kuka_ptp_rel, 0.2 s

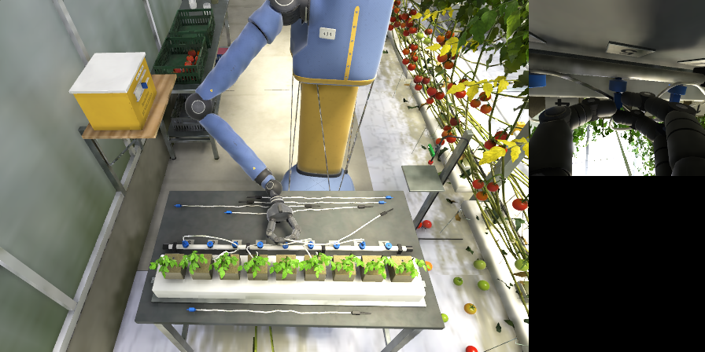R joints 52 40 -111 92 54 -25 -32, 857 -141 855, 94 32 -12, -33 94 -3, 0, tips 0 -12 157, 15 14 160, -15 5 159. Torso joints 857. Base. Camera 1507 -84 2056, -63 -13 -77, -15 99 -4

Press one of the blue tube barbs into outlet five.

PTP_REL {A1 -0.01, A2 0.00, A3 -0.01, A4 0.01, A5 0.05, A6 0.01, A7 -0.03}
